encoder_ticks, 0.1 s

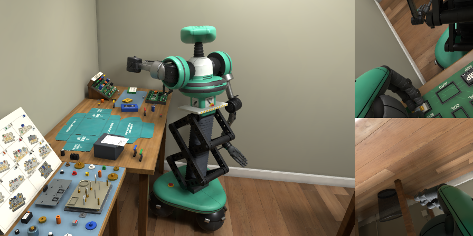R joints -23 8 0 51 0 -80 40, -200 -287 452, -95 32 -1, -20 -63 -75, 96, tips 15 -12 123, 21 106 124, 4 106 125, -13 107 122, -28 104 102. L joints 100 19 -99 97 107 -69 -64, 405 -46 846, 23 17 -96, 68 67 28, 5, tips 14 -35 124, 24 -54 125, 6 -55 125, -10 -43 56, -22 -42 51. Torso joints 206. Base. Camera -1123 1292 1546, 66 -64 -41, -67 -74 7
1789,2140,2045,2623,2048,1136,2508,96,15,-12,123,21,106,124,4,106,125,-13,107,122,-28,104,102,3182,2267,920,3147,3260,1262,1324,5,14,-35,124,24,-54,125,6,-55,125,-10,-43,56,-22,-42,51,206,0,0,2048

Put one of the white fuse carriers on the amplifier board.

1789,2140,2045,2623,2048,1137,2508,96,15,-12,123,21,106,124,4,106,125,-13,107,122,-28,104,102,3185,2269,924,3150,3263,1258,1326,0,15,-47,120,23,-49,123,5,-49,123,-11,-42,56,-22,-42,51,206,0,0,2048
